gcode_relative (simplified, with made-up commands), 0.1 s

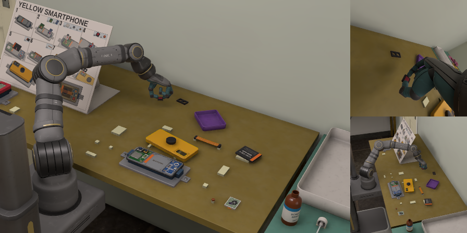R 578 -51 48, 0 0 -100, 53 -85 0, 8, tips 15 24 91, 15 52 92, 6 38 53. Base. Camera -825 -854 991, 75 40 -53, 50 -87 6

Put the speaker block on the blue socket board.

G91 G1 X-19.5 Y-13.3 Z1.5 A0.0 B0.1 C-7.3 S0.0
